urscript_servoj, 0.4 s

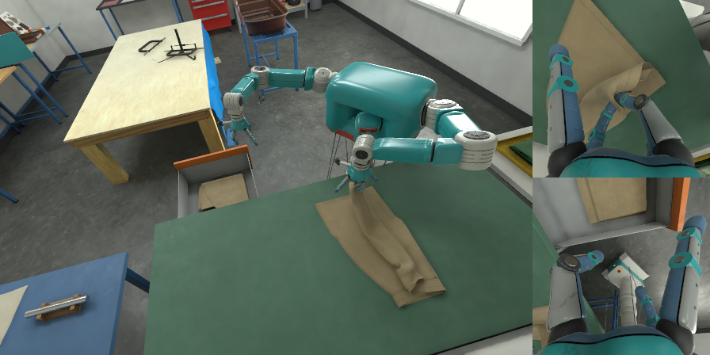R joints 78 75 -61 84 -84 98 27, 509 -419 408, 0 0 -100, -100 0 0, 66, tips 0 -40 123, 92 0 112, 0 40 123, -96 0 109. L joints 104 54 -89 110 -73 79 -51, 414 151 373, -3 1 -100, -57 -82 1, 1, tips 0 0 122, 85 0 118, 0 -14 122, -83 0 119. Torso joints 381. Base. Camera 1047 378 1190, -41 -51 -76, -68 72 -12
servoj([1.3650, 1.3055, -1.0612, 1.4655, -1.4642, 1.7122, 0.4704]) # right
rq_move(121) # right
set_thumb([0.000, -0.040, 0.123]) # right
set_index([0.092, 0.000, 0.112]) # right
set_middle([0.000, 0.040, 0.123]) # right
set_ring([-0.096, 0.000, 0.109]) # right
servoj([1.8151, 0.9429, -1.5586, 1.9205, -1.2678, 1.3711, -0.8858]) # left
rq_move(253) # left
set_thumb([0.000, 0.000, 0.122]) # left
set_index([0.085, 0.000, 0.118]) # left
set_middle([0.000, -0.014, 0.122]) # left
set_ring([-0.083, 0.000, 0.119]) # left
set_torso([0.381])
set_base([0.000, 0.000, 0.0000])

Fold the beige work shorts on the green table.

set_thumb([0.000, -0.041, 0.122]) # right
set_index([0.096, 0.000, 0.108]) # right
servoj([1.7939, 0.7732, -1.5907, 1.6691, -1.1747, 1.5133, -0.9893]) # left
rq_move(255) # left
set_thumb([0.000, -0.021, 0.104]) # left
set_middle([0.000, 0.017, 0.099]) # left
set_ring([-0.085, 0.000, 0.117]) # left
set_base([0.000, 0.000, 0.0005])
